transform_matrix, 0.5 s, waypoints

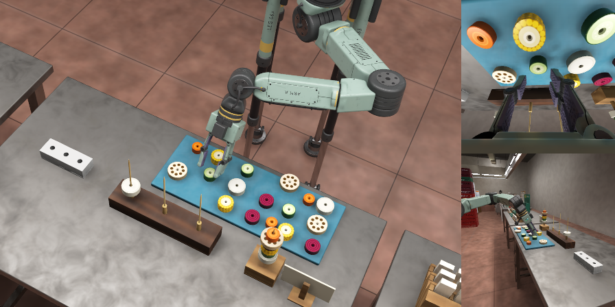R 693 -201 69, 48 -17 -86, 33 94 0, 44. Base. Camera 1695 -48 1457, -60 -6 -80, -20 98 8
matrix: -0.813 0.332 0.479 0.693 0.285 0.943 -0.171 -0.201 -0.508 -0.002 -0.861 0.069; gripper: 0.044
base: 0.000 0.000 0.000

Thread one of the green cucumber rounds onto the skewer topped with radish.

matrix: -0.815 0.332 0.475 0.694 0.287 0.943 -0.167 -0.200 -0.504 0.000 -0.864 0.041
